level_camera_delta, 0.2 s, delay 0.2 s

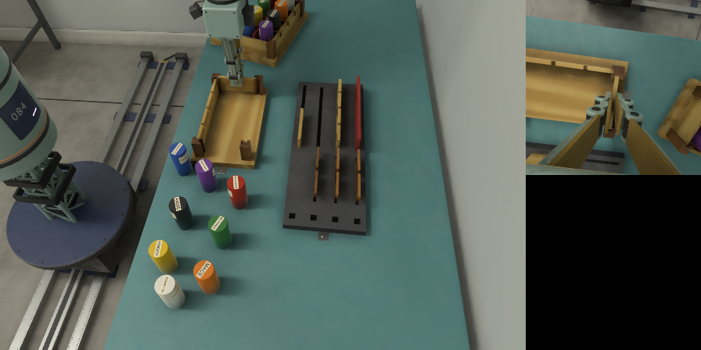R -110 724 836, 0 100 0, 14 0 99, 5. Camera 775, -4 82 58, 100 5 0

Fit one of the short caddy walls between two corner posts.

R499513500500500500495
